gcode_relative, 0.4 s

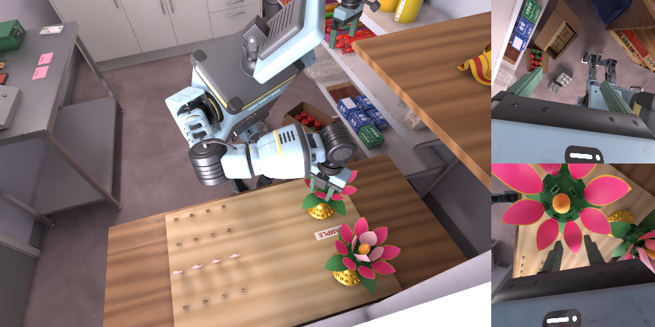R 557 -141 205, 2 -7 -100, 98 21 0, 41. L 213 362 341, 0 0 -100, 0 -100 0, 110. Base. Camera 737 -523 890, -49 34 -81, 65 76 -7

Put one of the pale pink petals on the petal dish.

T1 G91 G1 X-13.7 Y-77.4 Z20.2 A-1.4 B-0.3 C-32.4 S47.6
